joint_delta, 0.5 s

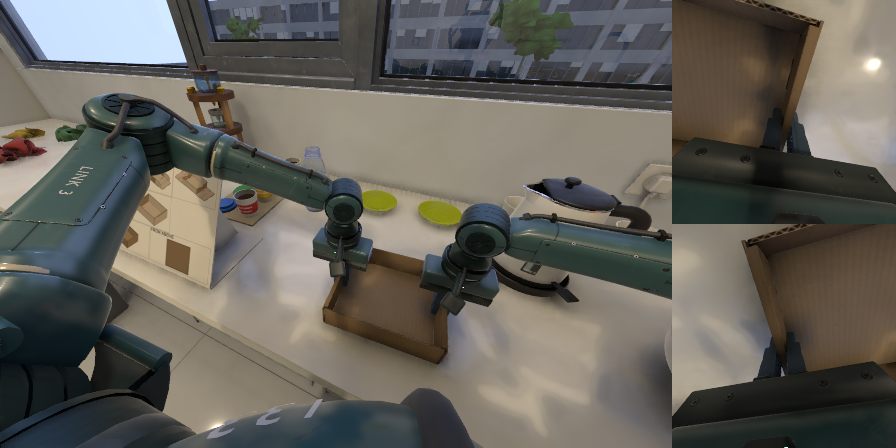R joints 90 30 -98 108 87 -82 78, 413 -82 25, 2 0 -100, 1 100 0, 9. L joints 107 34 -118 111 97 -69 72, 413 128 27, 1 1 -100, 1 100 1, 9. Torso joints 247. Base. Head 20 38. Camera 107 30 437, 74 27 -62, 35 -94 0

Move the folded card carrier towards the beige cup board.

R492497494495494506499525 L488496494497490512504491 T498 B500500500
